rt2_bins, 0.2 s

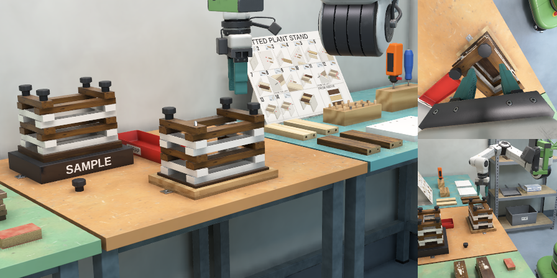R 744 -27 1020, 0 0 -100, -93 36 0, 49. Base. Camera -577 856 1280, 83 -50 -23, -52 -85 -3

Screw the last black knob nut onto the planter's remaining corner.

0 140 157 132 128 128 199 123 128 128 128
